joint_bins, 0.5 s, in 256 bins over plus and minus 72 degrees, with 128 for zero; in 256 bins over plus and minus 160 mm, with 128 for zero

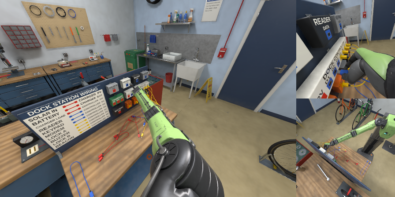R joints 43 46 40 -48 99, 593 -722 217, 66 -17 -73, -26 -96 -2, 2, tips 13 36 123, 16 60 125, 7 45 63, -10 43 56. Torso joints 850. Base. Head -60 36. Camera 95 -76 742, 41 -70 -58, -86 -50 0

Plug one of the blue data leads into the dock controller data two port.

135 127 117 135 123 0 128 128 128 128 128 128 128 128 128 128 128 128 128 128 128 128 128 128
